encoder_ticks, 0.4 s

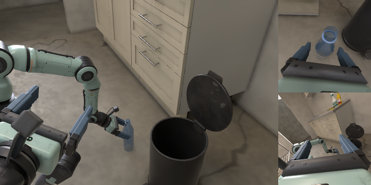R joints 10 14 7 88 62 92 79, 374 -79 858, -10 99 -7, 96 8 -28, 94. L joints 46 86 -12 75 159 57 7, 257 510 151, 67 36 -64, 48 -88 0, 89. Torso joints 17. Camera 615 -356 1155, -24 74 -62, 95 31 0
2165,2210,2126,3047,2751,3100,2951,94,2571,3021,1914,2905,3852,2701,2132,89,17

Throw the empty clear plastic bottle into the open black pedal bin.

2165,2210,2126,3047,2751,3101,2951,94,2608,3081,1977,2772,3829,2620,2102,74,17
